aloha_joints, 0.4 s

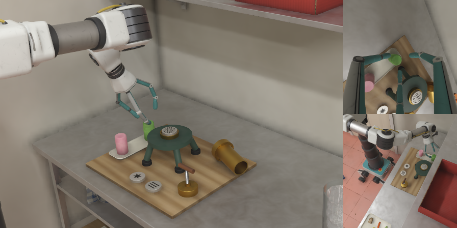R joints 85 2 -111 69 -116 62 -38, 639 117 111, 45 -2 -89, 41 -88 23, 63, tips 0 -38 199, 33 19 199, -33 19 199. Torso joints 483. Camera -251 -1180 873, 55 71 -44, 77 -64 -8
[1.489, 0.028, -1.936, 1.198, -2.021, 1.079, -0.667, 0.36, 0.000, -0.038, 0.199, 0.033, 0.019, 0.199, -0.033, 0.019, 0.199, 0.483]

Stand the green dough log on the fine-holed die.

[1.482, 0.023, -1.940, 1.191, -2.031, 1.075, -0.653, 0.36, 0.000, -0.038, 0.199, 0.033, 0.019, 0.199, -0.033, 0.020, 0.199, 0.484]
